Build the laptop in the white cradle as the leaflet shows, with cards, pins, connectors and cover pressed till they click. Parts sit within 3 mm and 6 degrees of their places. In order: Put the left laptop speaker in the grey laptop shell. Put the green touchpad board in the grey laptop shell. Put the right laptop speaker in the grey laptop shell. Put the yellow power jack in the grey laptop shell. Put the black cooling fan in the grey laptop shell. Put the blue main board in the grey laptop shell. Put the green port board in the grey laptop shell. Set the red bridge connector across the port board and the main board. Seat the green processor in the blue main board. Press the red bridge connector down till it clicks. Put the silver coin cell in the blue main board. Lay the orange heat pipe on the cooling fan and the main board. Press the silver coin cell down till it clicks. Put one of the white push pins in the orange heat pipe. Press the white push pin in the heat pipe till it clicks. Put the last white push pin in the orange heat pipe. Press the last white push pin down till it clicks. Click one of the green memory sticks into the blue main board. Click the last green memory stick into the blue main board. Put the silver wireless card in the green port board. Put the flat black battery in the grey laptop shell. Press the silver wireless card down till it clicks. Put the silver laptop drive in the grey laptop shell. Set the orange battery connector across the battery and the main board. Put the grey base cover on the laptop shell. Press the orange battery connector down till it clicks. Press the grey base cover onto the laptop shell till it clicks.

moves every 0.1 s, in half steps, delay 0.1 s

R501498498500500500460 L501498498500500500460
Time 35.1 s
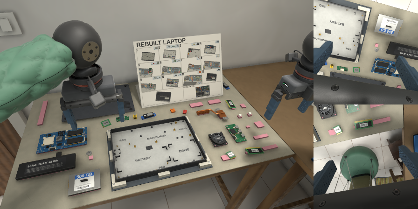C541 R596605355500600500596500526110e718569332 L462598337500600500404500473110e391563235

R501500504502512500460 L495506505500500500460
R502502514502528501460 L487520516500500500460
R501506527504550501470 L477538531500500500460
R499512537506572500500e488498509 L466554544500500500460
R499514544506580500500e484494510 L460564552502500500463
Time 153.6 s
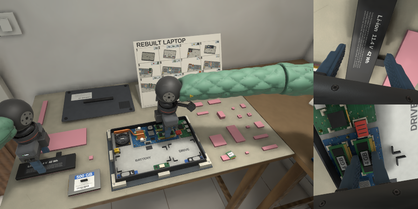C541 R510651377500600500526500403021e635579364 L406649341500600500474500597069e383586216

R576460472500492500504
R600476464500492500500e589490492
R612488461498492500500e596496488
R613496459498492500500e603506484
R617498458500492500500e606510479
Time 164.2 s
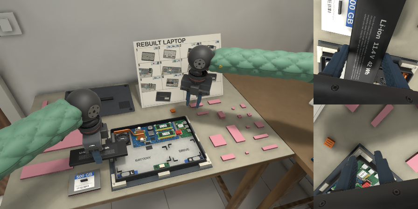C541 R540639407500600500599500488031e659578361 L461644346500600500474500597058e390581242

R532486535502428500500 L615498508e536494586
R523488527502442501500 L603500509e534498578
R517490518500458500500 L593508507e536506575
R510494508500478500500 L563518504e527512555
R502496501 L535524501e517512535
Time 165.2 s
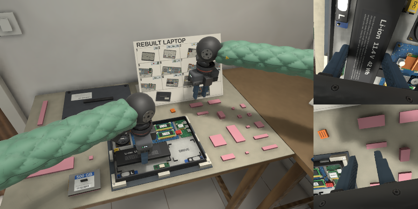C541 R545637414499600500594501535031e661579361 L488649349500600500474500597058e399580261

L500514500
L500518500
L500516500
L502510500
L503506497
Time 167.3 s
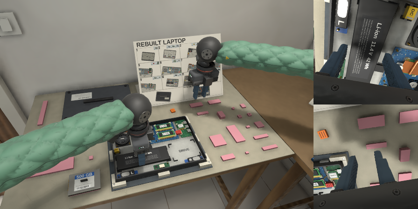C541 R545637414499600500594501534031e661579361 L483647347500600500474500596063e396580255

L417480457500500500460
L408492455500500502460
L411496457500500502460
L410498455500500500461e473514418
L414498456e478510423
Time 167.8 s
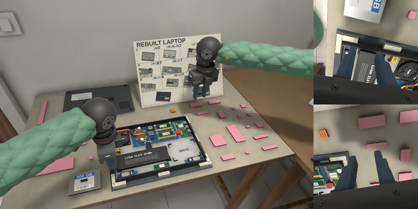C541 R545637414499600500594500534031e661579361 L459645335500600501474499596023e387582231

L417498457e482514428
L427502463e487516441
L450510476e494512467
L471516485
L490510494
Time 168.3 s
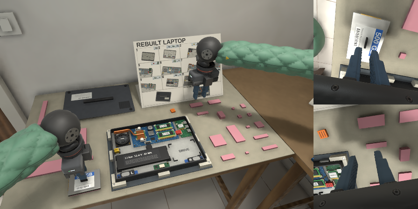C541 R545637414499600500594501534031e661579361 L442647327501600501474500597016e383585215

hold
hold
hold
hold
L504512499
L504528499498500500500
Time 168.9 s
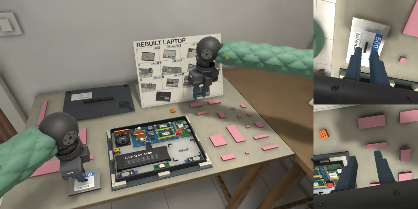C541 R545637414499600500594501534031e661579361 L442649327500600501474499596016e383586214

L504532499
L504524499
L501514498
L501504498
hold
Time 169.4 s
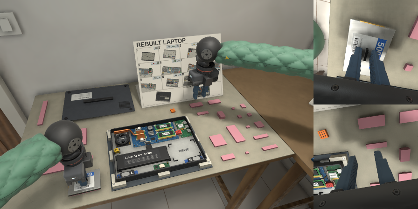C541 R545637414499600500594501534031e661579361 L442655327500600500474500596016e383588215

hold
L502496500500500500485
hold
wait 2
L504492499
L504476499
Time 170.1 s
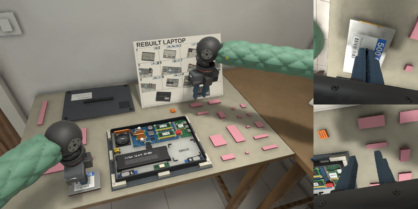C541 R545637414499600500594501534031e661579361 L442655327500600500474501596003e383588215

L508456500
L527440508e506480530
L552438518e512474557
L580454529e519474582
L598476535
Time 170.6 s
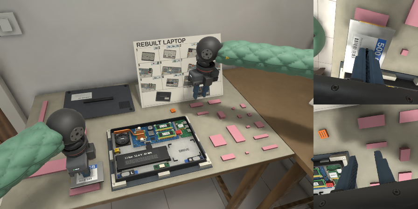C541 R545637414499600500594500534031e662579361 L449643330500600500474500596003e385582224

L603490538
L606496537e533490605
L606496537e540488607
L604494537e543488605
L604496537e547494604
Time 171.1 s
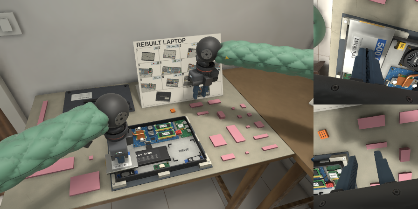C541 R545637414500600500594500534031e661579361 L477642340500600499474501596003e394578250

L604496537e553498604
L606498537e557494601
L606498537
L606496537
L602498536
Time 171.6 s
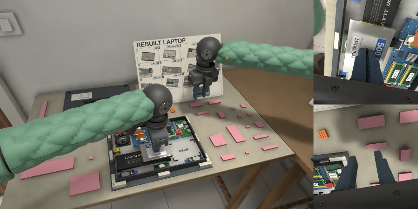C541 R545637414499600500594501534031e661579361 L505642351500600499474501596003e409576276

L593502532e569502584
L579508527e561502569
L556518519
L529526509
L509516502
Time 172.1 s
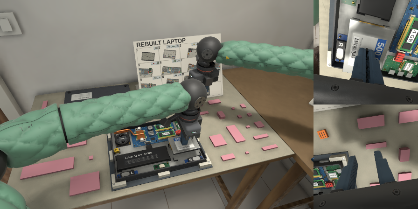C541 R546637414499600500594501534031e661579361 L526646359500600499474500596003e421576291

L501504498
hold
hold
hold
hold
L498498499
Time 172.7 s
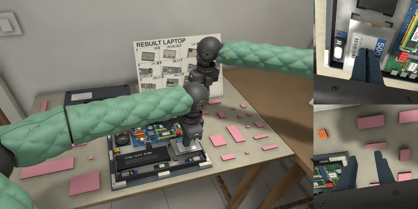C541 R546637414499600500594501534031e661579361 L527648359500600500474500596003e422577291

hold
hold
hold
L499506496
L499516494502502501500
L499520496
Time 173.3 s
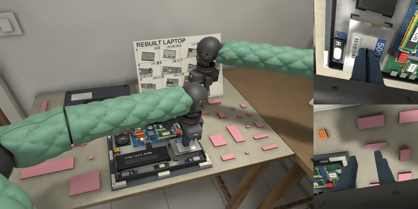C541 R546637414499600500594501534031e661579361 L526649359500600500474500597003e421578291

L500518498500500500500
L500512498
L501508498
L501508498
L500510498
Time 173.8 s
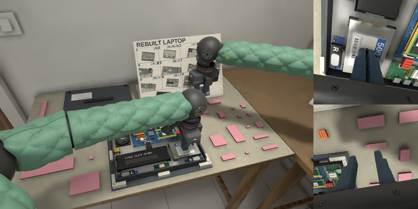C541 R546637414499600500594501534031e661579361 L526653359499600500474500597003e421580291

L500504498
hold
hold
L500504498500500500510
L500504498500500500506
hold
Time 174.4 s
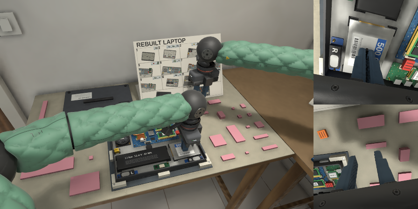C541 R546637414499600500594501534031e661579361 L526654359500600500474500597012e421581291

hold
hold
hold
L500498498
L500478498
L494456501e502482500
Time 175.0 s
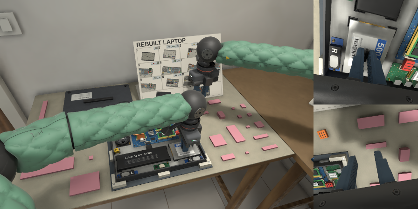C541 R545637414499600500594501534031e661579361 L526653359500600500474500597008e421580291

L470448520
L441458542500500502518
L418474560
L406488569e489506488
L403496574e492508492
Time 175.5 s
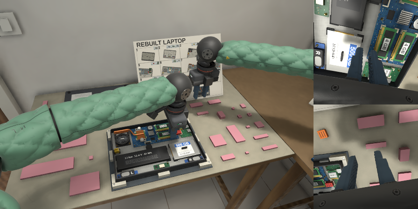C541 R545637414499600500594501534031e661579361 L509645371499600500474500597026e417577286

R498498499 L403496574e495514497
R479502499 L405496572e501514504
R456510499 L404496570
R430518501 L401496573
R414524503 L405498572500500502500
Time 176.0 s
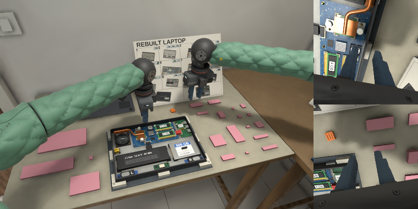C541 R534640415499600500594501534031e652581362 L480644394500600500474500597026e415579284

R410532504 L407498571e524510529
R420538502 L405496574
R449542501502500500500 L407494573503500503500
R477538500 L407494573
R496520499 L411494570e545518548
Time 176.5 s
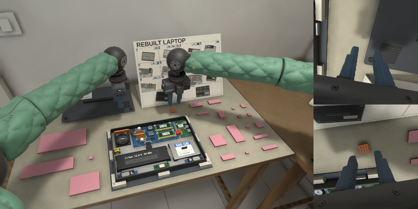C541 R519650416500600500594500534031e635586364 L456644412499600500475500597026e420581290

L409496573e559516559
L416498567
L426504556
L448512540
L474522521
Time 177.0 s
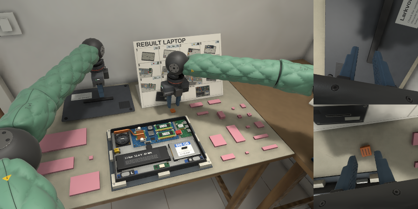C541 R518651415500600500594500535031e635586364 L434646428499600500474500597026e430584300

L492514508501500504500
hold
hold
hold
R502516500498498500500
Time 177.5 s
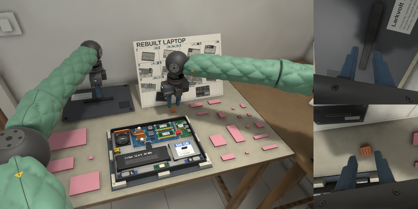C541 R518651415500600500594500534031e635586364 L432648430497600500474499597026e432585301

R502532501
R504534499e482522501
R504524499e484516500
R501512498e484518500
R501504498500500500480e482520501
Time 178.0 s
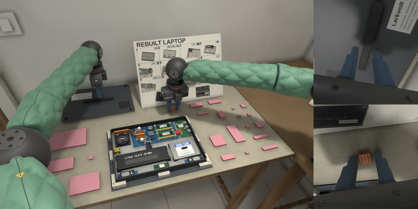C541 R519659416500600499594500535031e635589364 L432648430497600500474499597026e432586301

hold
hold
hold
R502494500
R501474498
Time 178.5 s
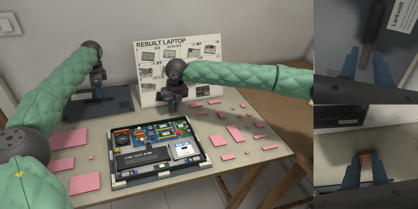C541 R518659416500600499594500535019e635590364 L432648430497600500474499597026e432585302

R500452494502502500500
R492434475
R477428452500504500500
R462448425498504500500
R453472405500504500500
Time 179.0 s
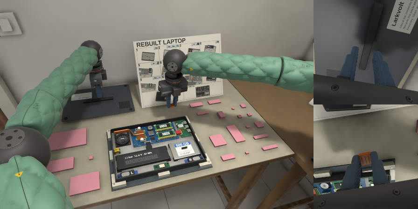C541 R514645406500600500594500533019e634582364 L432648430497600500474499597026e432585301

R448490396500504500500
R451494397498504500500
R447496392498506500500e450502498
R449498397
R452502403500504500500
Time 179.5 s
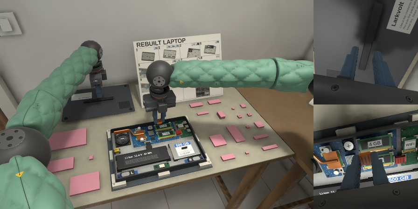C541 R499644378500600500596500529019e625580363 L432648430497600500474499597026e432586302

R460510415500504500500
R474520440
R488526468498502500500
R497518486
hold
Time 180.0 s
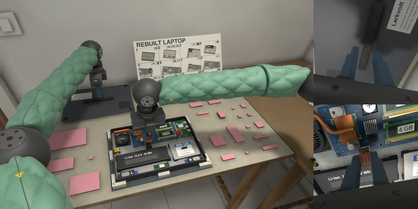C541 R493649364501600499596500526019e619582363 L432648430497600500474499597026e432586302

hold
hold
hold
R501504498502502501500 L498504499
R500512498502504501500 L492514500498500499500
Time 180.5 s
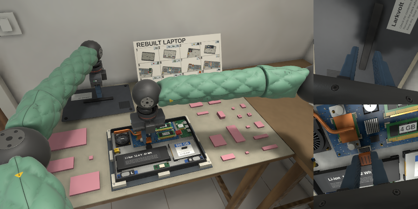C541 R492650364500600500597500526019e619582363 L432649430497600500474499597026e432586302

R500514500 L489518499
R502510500 L489518499498498499500
R501506498 L493522498
R501506498 L500526498
R502506500 L501518498
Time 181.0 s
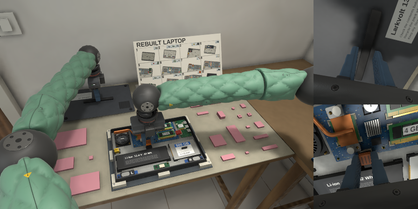C541 R492653364500600500597500525019e618584363 L429656430499600498474501596026e434590303

R502504500 L503506497
hold
hold
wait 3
L503494497
hold
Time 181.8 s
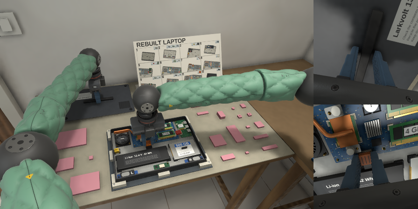C541 R492654364500600500597500525019e618585363 L429657430498600498474501596026e434591303

L503496497
hold
hold
R503502497500500502510 L503494497500500502482
R503502497500500502505
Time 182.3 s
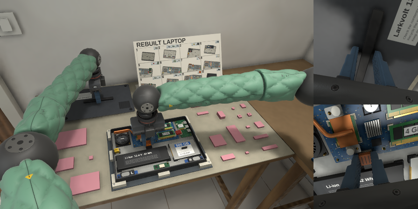C541 R492654364500600500597500525019e618585363 L430657430498600498474501596026e434591303

L501496498500500500500
R502498500 Le531510523
hold
R502486500
R502478500
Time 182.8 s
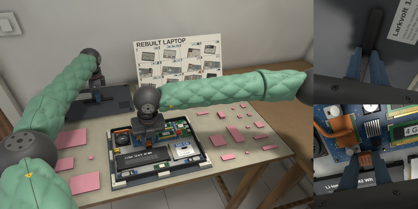C541 R492654364499600500597501525024e619585363 L430657430498600498474501596015e434590303

R502480500
R501488498
hold
hold
R502498500500500500483
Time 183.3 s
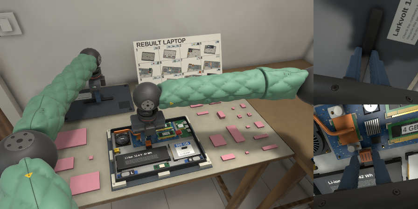C541 R492651364499600500597501525024e619583363 L430657430498600499474501597015e434590303

hold
hold
hold
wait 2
R503508497
R503518497
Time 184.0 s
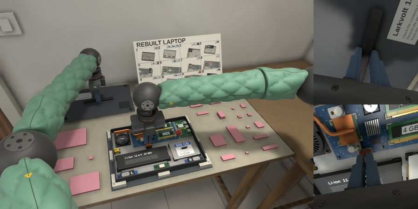C541 R492652364499600500597501525004e619584363 L430657430498600499474501597015e433590303

R502522500
R502528500
hold
hold
R502514500
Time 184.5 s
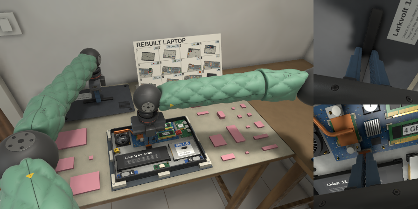C541 R492653364499600501597501525004e618585363 L430657430498600498474501596015e434590304

R502502500
R502500500
hold
hold
R504480499 L503482497
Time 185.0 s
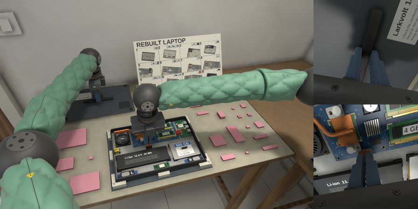C541 R492653364500600500597500525004e618585363 L430657430498600498474501596015e434590304

R513460501 L503464495
R541448506e529474501 L500440492
R569452513502500500540e556478502 L496430483500498500500
R592460520500500500540e577492503 L488444460500484500500
R601472524500500500540 L480470439500464500500
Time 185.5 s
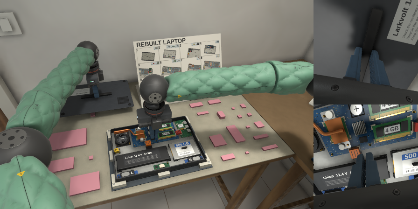C541 R502643367500600501597500525009e632578363 L429646428498600498472501596015e429584299

R603478525500500500540 L486486427500442500500
R603480523 L504496420500426498500e450500451
R605480525 L526498423500418498500e457500451
R607478524 L541496427500416498500e465502459
R605478525 L556496438500416498500e479498474
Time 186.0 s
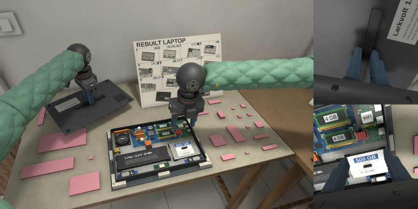C541 R530638374499600501597500525060e660576361 L429644408499600498421501562015e412581281

R606480527 L564496442500416500500
R605480525e581502477 L568496450500418500500
R603478523e578496474 L569496454500418498500
R597480523 L572498453500414498500
R585484519 L573498454500416498500
